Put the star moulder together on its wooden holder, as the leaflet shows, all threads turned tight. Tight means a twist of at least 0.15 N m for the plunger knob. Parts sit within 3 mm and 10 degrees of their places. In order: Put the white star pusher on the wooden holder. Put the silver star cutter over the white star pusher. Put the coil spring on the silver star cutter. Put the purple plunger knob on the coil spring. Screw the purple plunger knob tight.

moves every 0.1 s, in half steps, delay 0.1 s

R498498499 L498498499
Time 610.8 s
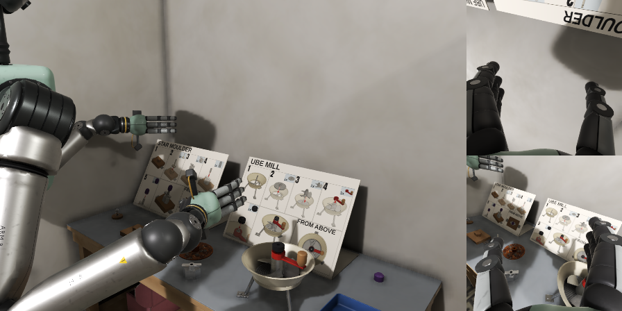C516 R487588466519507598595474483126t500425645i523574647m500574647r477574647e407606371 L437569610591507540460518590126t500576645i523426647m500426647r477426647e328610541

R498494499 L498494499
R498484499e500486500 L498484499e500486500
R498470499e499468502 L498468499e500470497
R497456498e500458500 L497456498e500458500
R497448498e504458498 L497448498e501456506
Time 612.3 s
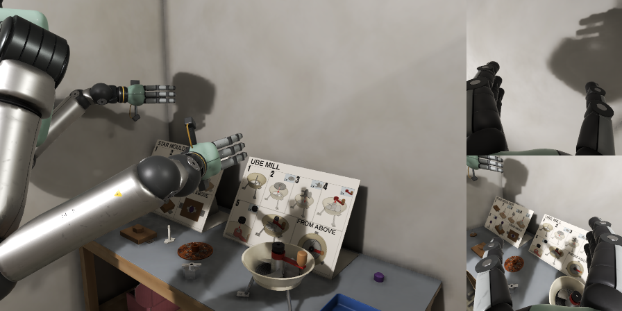C516 R487559467519507598595474483126t500425645i523574647m500574647r477574647e408580371 L437540610591507540460518590126t500576645i523426647m500426647r477426647e328584542

R497490498
hold
hold
hold
R498496499
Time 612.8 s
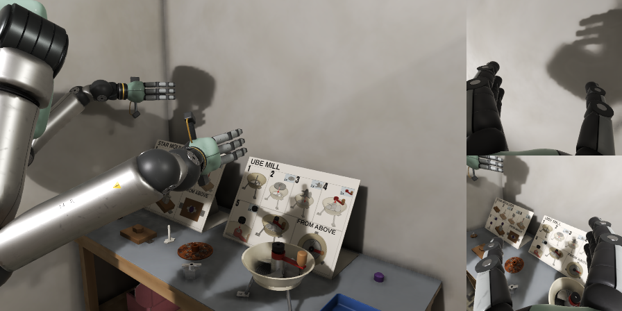C516 R487558466519507598595474483126t500425645i523574647m500574647r477574647e407575371 L437538610591507540460518590126t500576645i523426647m500426647r477426647e328579541

hold
Li500495498r500495498
Li500485492r500485492
Li500481490r500481490
Li500478486r500478486
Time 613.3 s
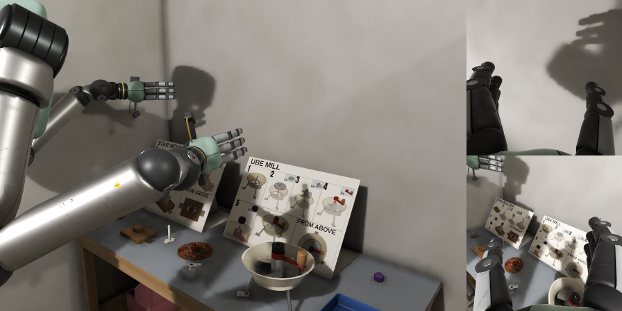C516 R487557466519507598595474483126t500425645i523574647m500574647r477574647e407575371 L437538610591507540460518590126t500576645i523417642m500426647r477417642e328579541

Li500485489r500485489
Li500491493r500491493
hold
hold
hold
L500502497497500500500
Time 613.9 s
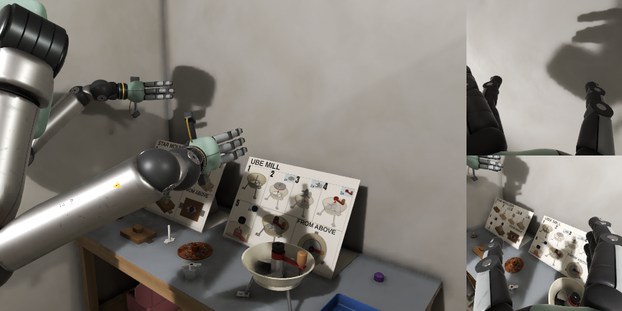C516 R487557466519507598595474483126t500425645i523574647m500574647r477574647e407575371 L437538610591507540460518590126t500576645i523397629m500426647r477397629e328579541

L500510497491498498500
L502520497484498498500
L506530495476498499500
L509540492467496498500e504504491
L511550488460492497500e505506486
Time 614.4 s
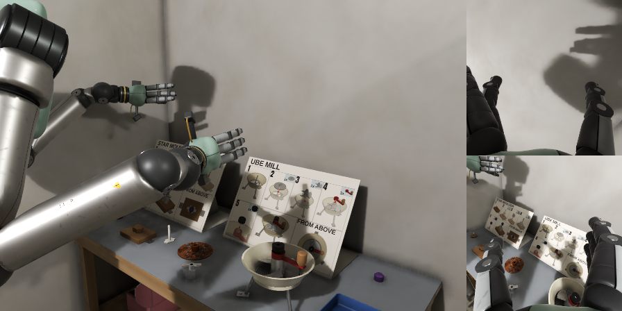C516 R487557466519507598595474483126t500425645i523574647m500574647r477574647e407575371 L438544609591512540458532585126t500576645i523397629m500426647r477397629e329580540

L511562486451490498500e508506483
L513570482444488498500e510508483
L514578478440486497500e513508480
L514582471437484498500e512508477
L514588465431480498500e514508475
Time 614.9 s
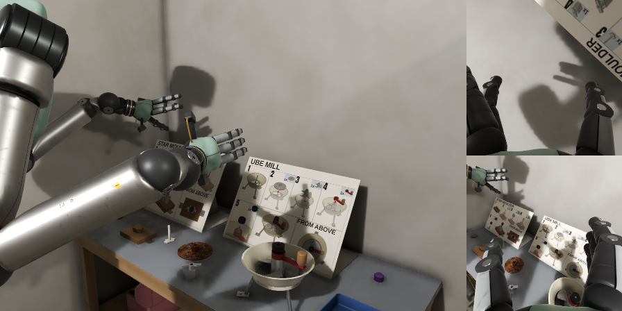C516 R487557466519507598595474483126t500425645i523574647m500574647r477574647e407575371 L442564605587530539452569554126t500576645i523397629m500426647r477397629e331582535

L512592457428476499500e514510475
L512596451427472500500e515510474
L510594447428470503500e515508474
L507594440426466505500e516506472
L504590435431464506500e516506469
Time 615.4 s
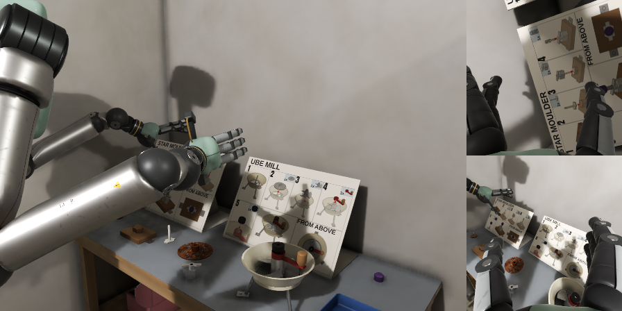C516 R487557466519507598595474483126t500425645i523574647m500574647r477574647e407575371 L446593590577557530448582478126t500576645i523397629m500426647r477397629e335585526

L503588430432462507500e516508469
L501582428436460509500e517506470
L497576430442458511500e516504472
L495570426446458512500e514504471
L494564428449460512500e516504472
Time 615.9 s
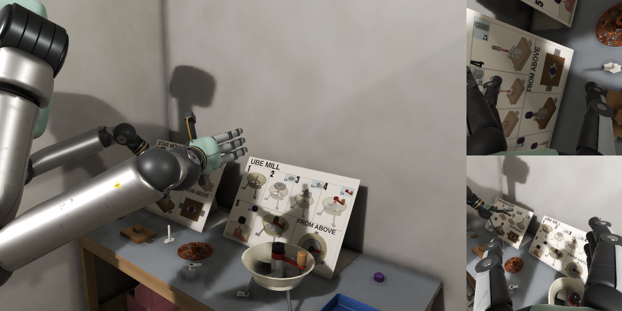C516 R487557466519507598595474483126t500425645i523574647m500574647r477574647e407575371 L446615570562577517463548421126t500576645i523397629m500426647r477397629e339587517

L493554432455462514500e516502475
L491548436462464514500e515500476
L492540441468466513500e511502478
L490536447470468513500e513502480
L492528454476472512500e513500482
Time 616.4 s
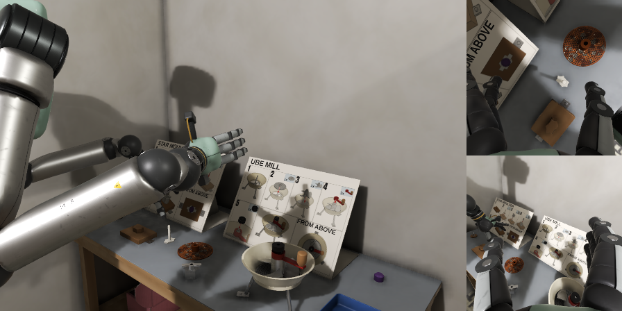C516 R487557466519507598595474483126t500425645i523574647m500574647r477574647e407575371 L444627554549587508487516402126t500576645i523397629m500426647r477397629e341587512

L493522462480478510500e511500486
L493516470485482506500e508500489
L494512478491488506500e506500492
L495506486495492504500e505498494
Le504498498
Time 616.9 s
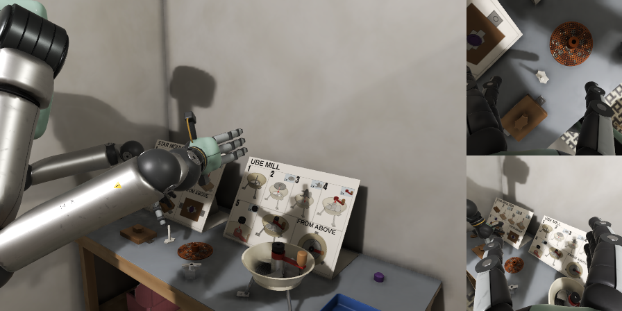C516 R488557466519507598595474483126t500425645i523574647m500574647r477574647e407575371 L443633545541591502505501400126t500576645i523397629m500426647r477397629e343587508

hold
L497498500500500500500
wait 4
L497498500
hold
L496498499
hold
L497498500
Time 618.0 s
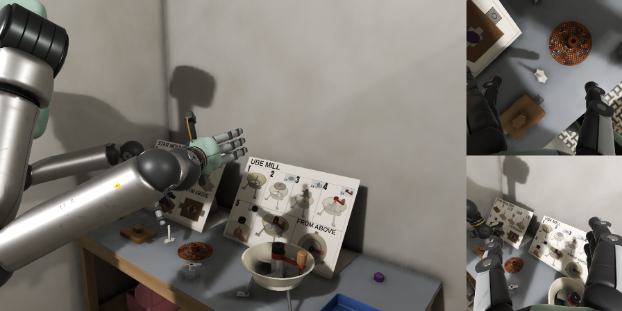C516 R488557466519507598595474483126t500425645i523574647m500574647r477574647e407575371 L443633545540591502505500400126t500576645i523397629m500426647r477397629e343587507

Lt500498500m500503500
L496500502t500494500m500506500
L496502502t500491500m500509500
L496504502t500490500m500509500
L496504502t500490500m500510500
L493504502t500492500m500510500
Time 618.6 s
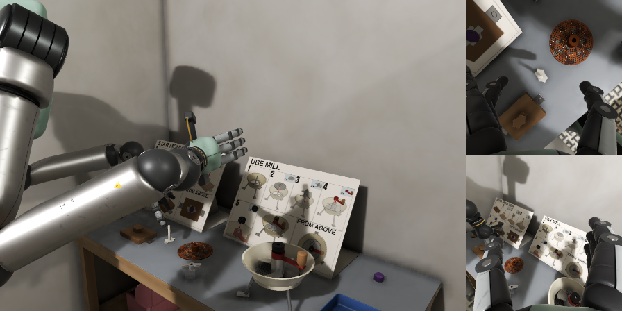C516 R488557466519507598595474483126t500425645i523574647m500574647r477574647e407575371 L442633546541591502505500400110t500565645i523397629m500437647r477397629e343587507

L493506502t500493500m500511500
L495508504t500494500m500511500
L496508502t500494499m500511500
L496508502t500493499m500511500
L497510500t500492499m500511500
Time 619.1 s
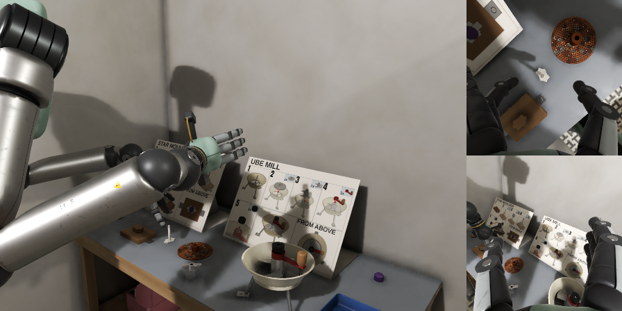C516 R488557466519507598595474483126t500425645i523574647m500574647r477574647e407575371 L442636546541591502505500400083t500555645i523397629m500454647r477397629e341587509

L497512500t500492500m500512500
L499510502498500499500t500491500m500512500
L499510502t500491500m500512500
L499510502t500491500m500507500
L499510502t500491500m500506500
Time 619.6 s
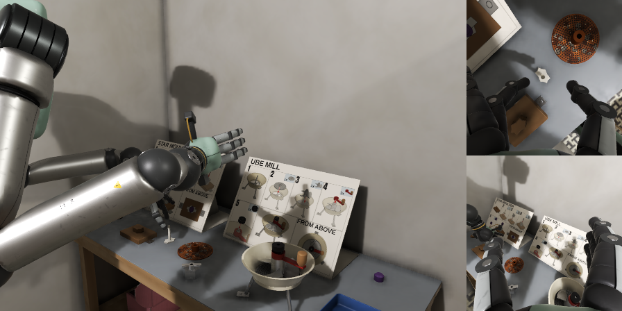C516 R488557466519507598595474483126t500425645i523574647m500574647r477574647e407575371 L441639547541591502505500400053t500542645i523397629m500472647r477397629e340587511

L500510500t500490500m500504500
L500510500t500489500
L499510502t500488500
L500510500t500495499i500501501m500509498r500501501
L500510500t500499500i500501500m500501500r500501500
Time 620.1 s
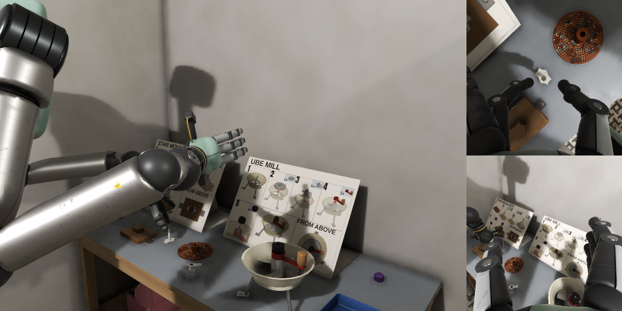C516 R488557466519507598595474483126t500425645i523574647m500574647r477574647e407575371 L442642547541591502505500400036t500530645i523397629m500476647r477397629e339587513

L500510500t500498500m500499500
L500510500t500497500i500499499r500499499
L500508500t500496500i500498498r500498498e499498514
L500508500
L500508500i500496496r500496496
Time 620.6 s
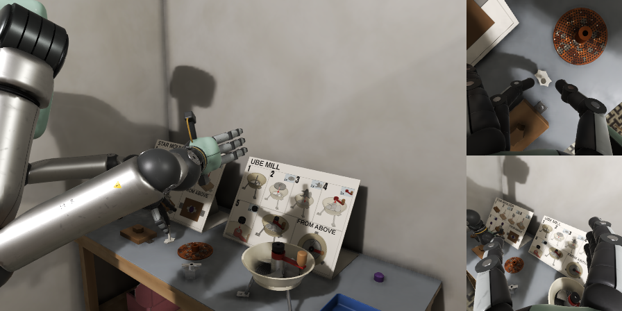C516 R488557466519507598595474483126t500425645i523574647m500574647r477574647e407575371 L443645547541591502505500400032t500526645i523401632m500477647r477401632e338587515

L500506500i500496496r500496496
L498504499
L498504499
L497506500
L499504502
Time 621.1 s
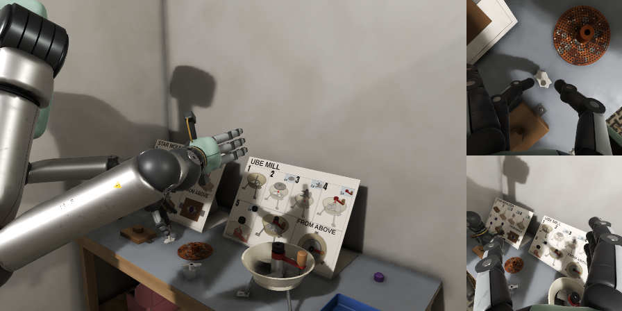C516 R488557466519507598595474483126t500425645i523574647m500574647r477574647e407575371 L443647547541591502505500400030t500525645i523401632m500477647r477401632e338587516

L500504500
L500504500
L497504500
L497504500
L500504500
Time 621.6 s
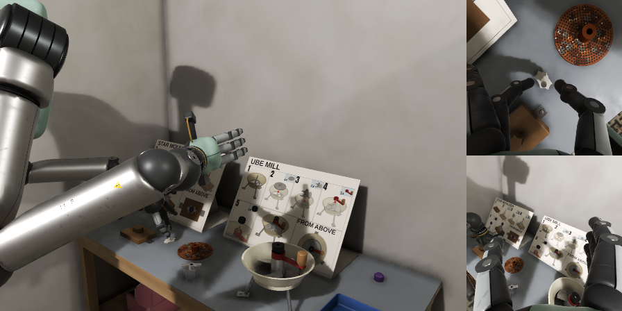C516 R488557466519507598595474483126t500425645i523574647m500574647r477574647e407575371 L443648547541591502505500400030t500525645i523401632m500477647r477401632e338587517

L500502500
L500502500
hold
hold
Lt500499500i500496497m500501500r500496497
L497500500t500496500m500504500
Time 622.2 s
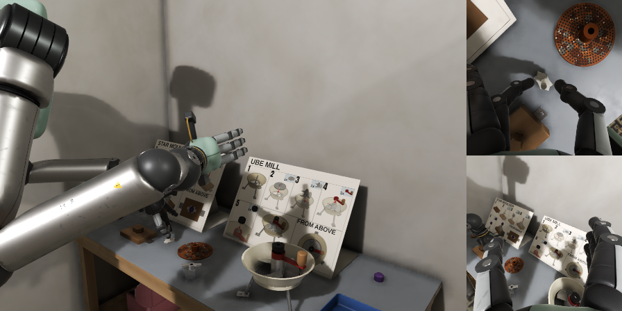C516 R488557466519507598595474483126t500425645i523574647m500574647r477574647e407575371 L444649547541591502505500400030t500525645i523401632m500477647r477401632e338586518

Lt500495500m500505500
Lt500495500m500505500
L498498499t500495500m500505500
Lt500495500m500505500
Lt500495500m500505500
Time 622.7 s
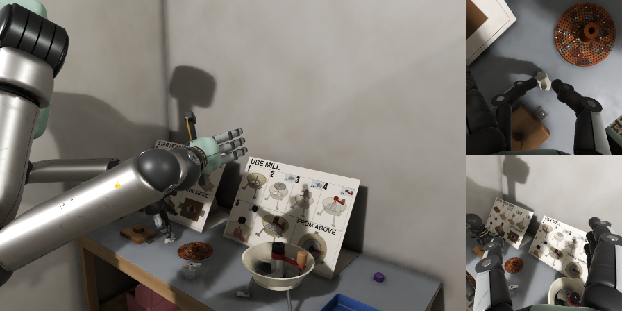C516 R487557466519507598595474483126t500425645i523574647m500574647r477574647e407575371 L444650547541591502505500400019t500520645i523397629m500483647r477397629e338586518

Lt500495500m500505500
Lt500495500m500505500
Lt500495500m500505500
Lt500495500m500505500
Lt500499500m500502499
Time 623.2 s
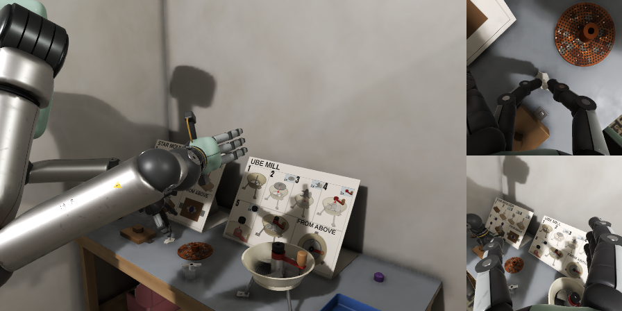C516 R487557466519507598595474483126t500425645i523574647m500574647r477574647e407575371 L444649547541591502505500400005t500512645i523397629m500490647r477397629e338586518

Lt500496498i500503503m500507496r500503503
Li500506505r500506505
Lt500495498i500506505m500508497r500506505
Li500505504r500505504
Li500506504r500506504
Li500505504r500505504
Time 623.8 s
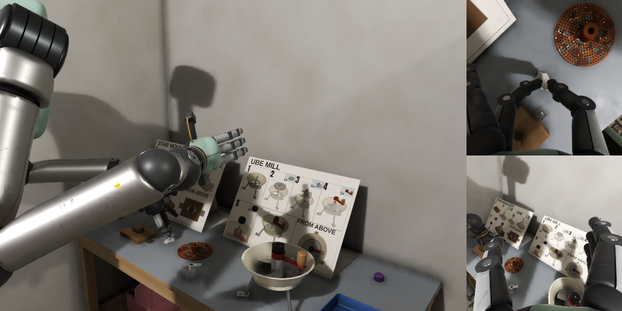C516 R488557466519507598595474483126t500425645i523574647m500574647r477574647e407575371 L444650547541591502505500400004t500512645i523403634m500490646r477403634e338586518

L497486500i500505504r500505504
L497470500
L497446500500500497500i500500499r500499499
L496426499499502492500
L496416499498502483500e520502450
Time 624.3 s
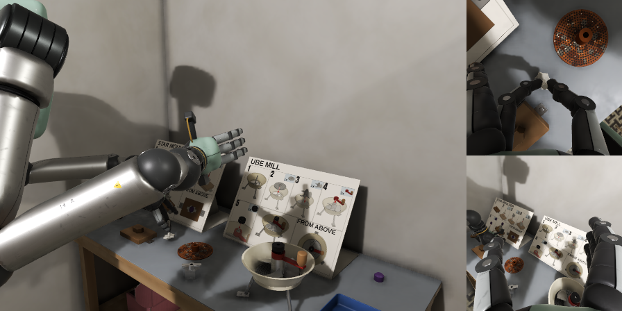C516 R488557466519507598595474483126t500425645i523574647m500574647r477574647e407575371 L444643547542591502505500400004t500512645i523409639m500490647r477409639e339587515

L496414499497502480500e528500446
L494428501498500483500e533498452
L497450500497500488500e531496466
L497472500498500493500e523498482
Le512500494
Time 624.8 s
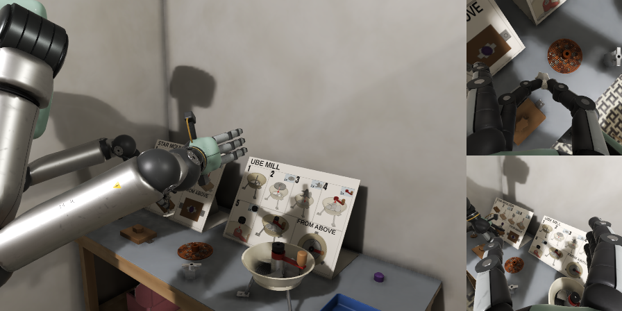C516 R487557466519507598595474483126t500425645i523574647m500574647r477574647e407575371 L443623547555584500504497400004t500512645i523412641m500490647r477410639e345587502

hold
hold
B500499502
B499494509
B498487522
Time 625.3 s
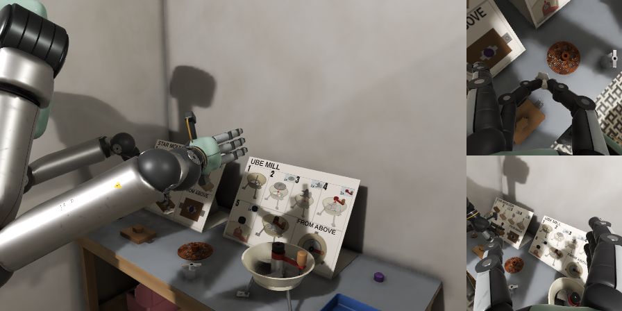C516 R487557466519507598595474483126t500425645i523574647m500574647r477574647e408575371 L443622547555583499504496400004t500512645i523412641m500490647r477410639e346587501

B497478537
B496470549
B496464558
B496459567
B496457572
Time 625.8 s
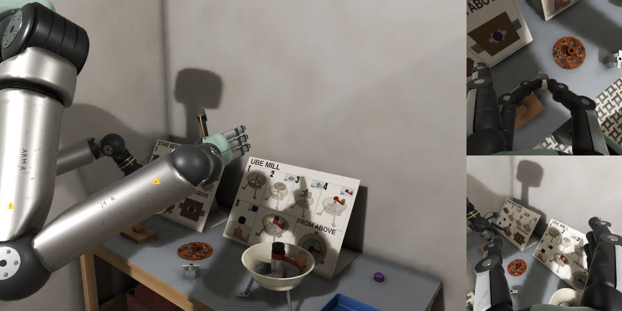C516 R490557474505507600596474498126t500425645i523574647m500574647r477574647e426575368 L435622547555583507519496402004t500512645i523412641m500490647r477410639e346587487

B495455575
B495456573
B496458569
B497462563
B496468554
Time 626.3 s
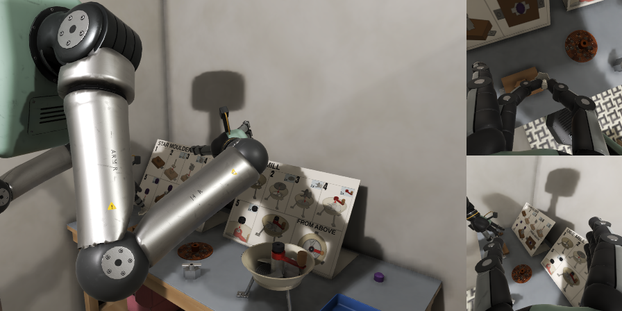C516 R494557489478507597594474524126t500425645i523574647m500574647r477574647e460575369 L421622544551583522544496410004t500512645i523412641m500490647r477410639e351587463

B497476542
B498483529
B499491515
hold
hold
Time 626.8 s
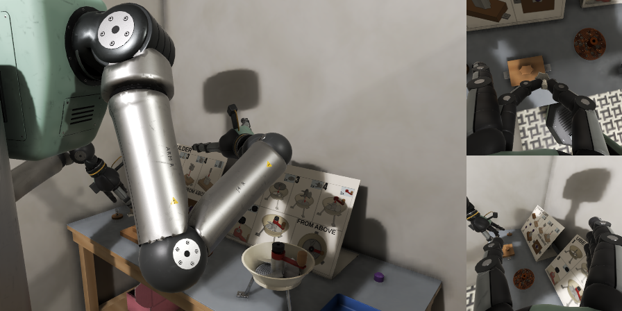C516 R494557497464507593589474537126t500425645i523574647m500574647r477574647e477575374 L414622542547583529557496418004t500512645i523412641m500490647r477410639e356587452

hold
hold
hold
hold
hold
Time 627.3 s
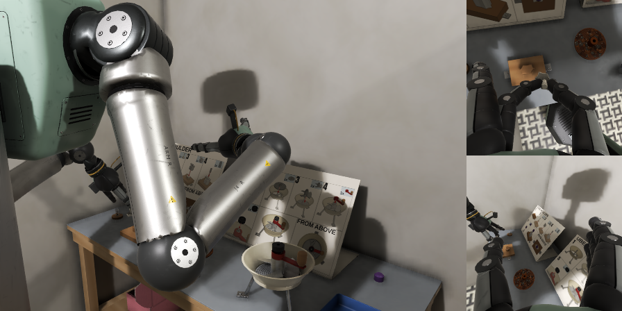C516 R494557497464507593589474537126t500425645i523574647m500574647r477574647e477575374 L413622542547583529557496418004t500512645i523412641m500490647r477410639e356587452

hold
L496496499
L497486500500498500500
L499476502500492500500
L502480504500482503500
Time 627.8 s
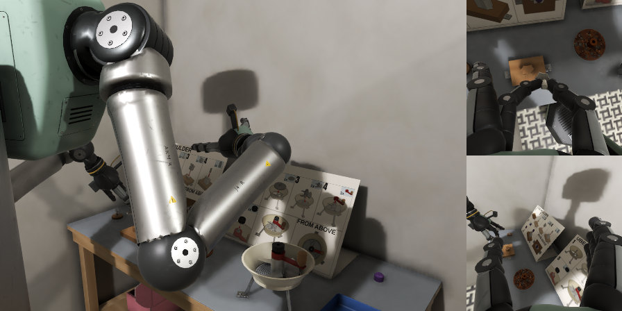C516 R494557497464507593589474537126t500425645i523574647m500574647r477574647e477575374 L413620542547583530559496419004t500512645i523412641m500490647r477410639e358586451

L504488508499472504500
L503498510499466504500
L503504512498464503500
L503512512498464503500
L505514514499464504500
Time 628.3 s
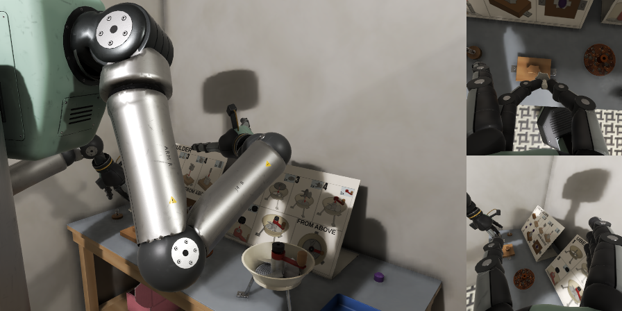C516 R493557497464507593589474537126t500425645i523574647m500574647r477574647e477575374 L415619545534586539578498438004t500512645i523412641m500490647r477410639e343587454

L504518515499464504500
L504518515498464503500
L504518515498464503500
L504520515498464503500
L504522515496462502500
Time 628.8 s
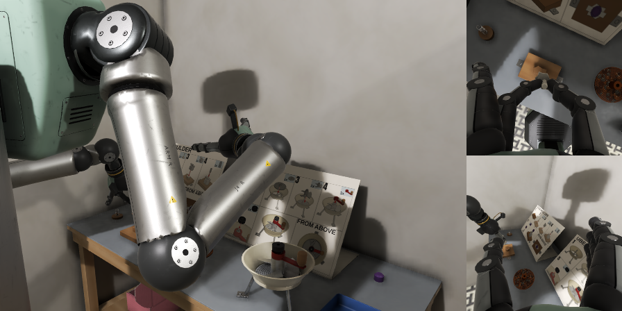C516 R494557497464507593589474537126t500425645i523574647m500574647r477574647e477575374 L415625550515588545595501468004t500512645i523412641m500490647r477410639e330583474

L505524516496464502500
L506524515496464502500
L505524514496464502500
L503524512496466502500
L502524511496468502500
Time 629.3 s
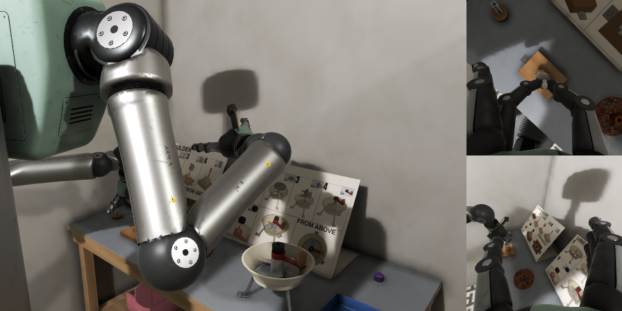C516 R494557497464507593589474537126t500425645i523574647m500574647r477574647e477575374 L417633555496590544600503505004t500512645i523412641m500490647r477410639e339579488

L502520507497476500500
L500514503497484500500
L498508499
L497502500500498500500
L498498499
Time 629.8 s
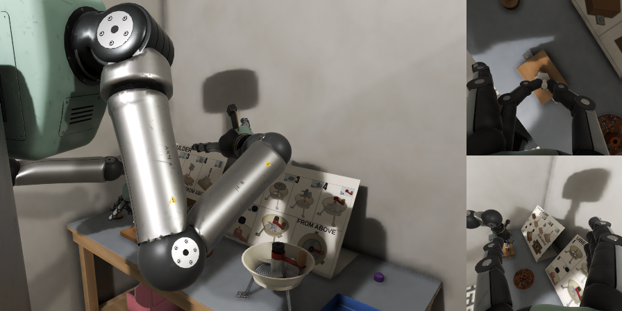C516 R494557497464507593589474537126t500425645i523574647m500574647r477574647e477575373 L417637556489591541598504518004t500512645i523412641m500490647r477410639e344579489

hold
L498500499
L493508502500498500500
L489518504
L493520502500498500500
L496518499
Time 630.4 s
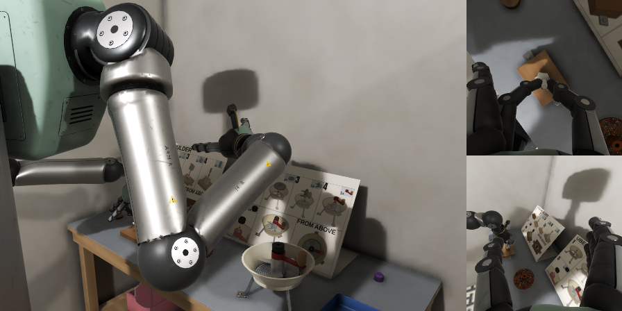C516 R494557497464507593589474537126t500425645i523574647m500574647r477574647e477575373 L416639556488591541598504519004t500512645i523412641m500490647r477410639e345579489

hold
hold
hold
L498500499i500496497m500505498r500497498
L498502499t500499500i500498499m500502500r500499499
L498500499t500501500i500499500m500499500r500501500
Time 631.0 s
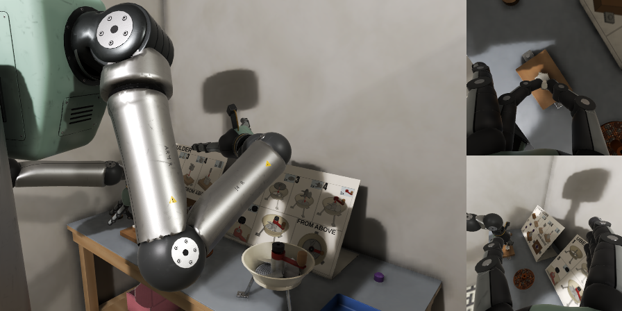C516 R494557497464507593589474537126t500425645i523574647m500574647r477574647e477575374 L416641556488591541598504519004t500512645i523412641m500490647r477409639e345579489

Lr500501501
L497498500t500501500r500503502
L498494499t500502500m500499500
L499480494t500504500i500499499m500497500r500501501
L499468492t500507500i500494496m500493500r500494496
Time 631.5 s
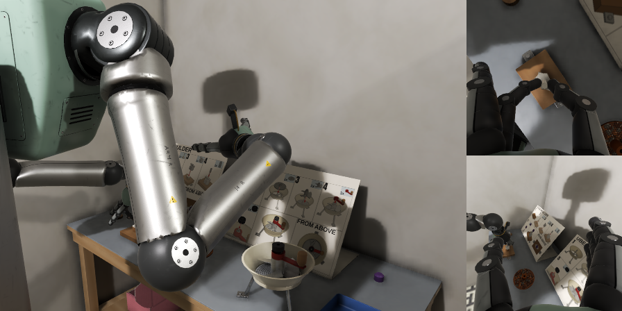C516 R494557497464507593589474537126t500425645i523574647m500574647r477574647e477575374 L416640556488591541598504519008t500514645i523413641m500488647r477412641e345579489

L500460490t500509500m500490500r500490492
L505456484500502500500t500511500i500488491m500489500r500490492
L520456463500512500500t500512500i500493495m500489500
L536464439500522500500t500512500m500489500r500493494
L550476420501526498500t500509500i500496497m500491500r500494495
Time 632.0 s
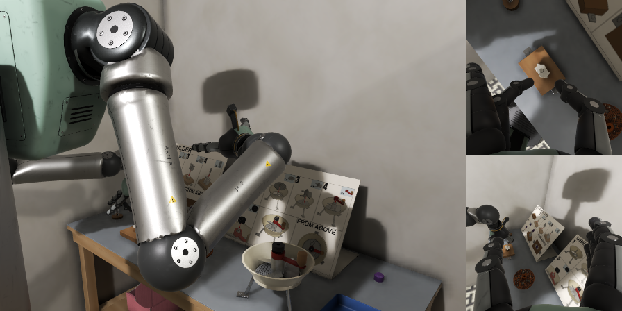C516 R494557497464507593589474537126t500425645i523574647m500574647r477574647e477575373 L421629548492591542599504511038t500529645i523404635m500473647r477404635e342578490

L558488413501528498500i500496496r500494495
L562496411501528498500i500496496r500493494
L563502412501528498500i500496496r500496496
L563508412501528498500i500498498
L563512412500528497500i500497498
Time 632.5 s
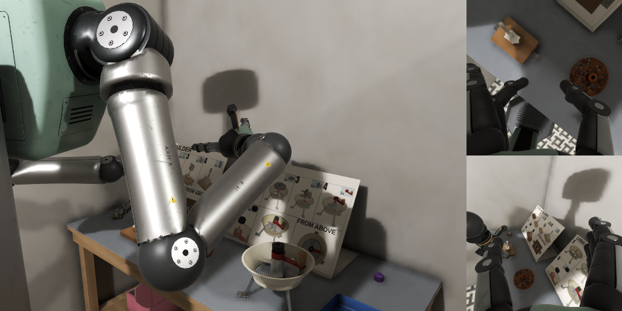C516 R494557497464507593589474537126t500425645i523574647m500574647r477574647e477575374 L438628524505590544599503484049t500534645i523404635m500467647r477398630e346578491

L562514411500528497500
L560516413500528497500
L562520414500530497500i500496497
L560524417501530498500i500496496
L559528422501530498500i500496496
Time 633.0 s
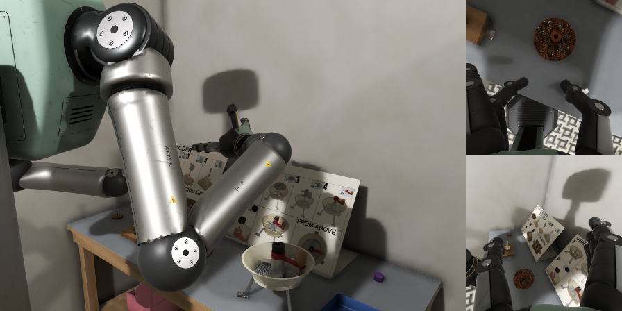C516 R494557497464507593589474537126t500425645i523574647m500574647r477574647e477575374 L455633503516590541592501461049t500534645i523401633m500467647r477398629e354579488

L554532431500528497500
L538532449498522499500
L522526471498516499500i500499499
L508514489
L500504497
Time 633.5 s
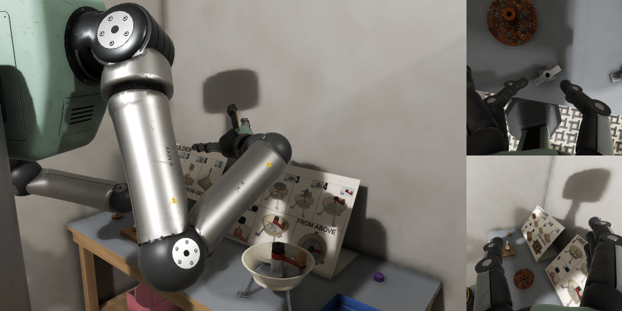C516 R494557497464507593589474537126t500425645i523574647m500574647r477574647e477575374 L466641490525589537582501443049t500534645i523398629m500467647r477398629e363580483

hold
hold
L506514502
L511530506
L510540507
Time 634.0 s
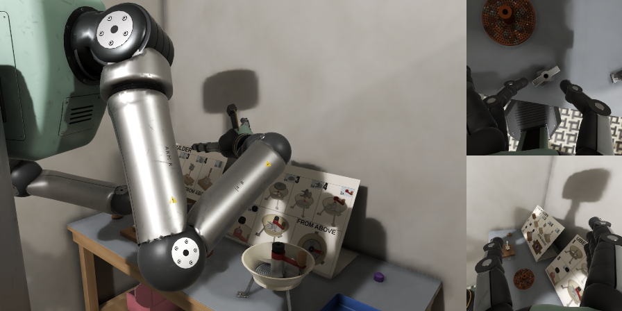C516 R494557497464507593589474536126t500425645i523574647m500574647r477574647e477575374 L468645490525589537582500443049t500534645i523398629m500467647r477398629e364580481

L507540508
L504536505
L502526501
L500512500
hold
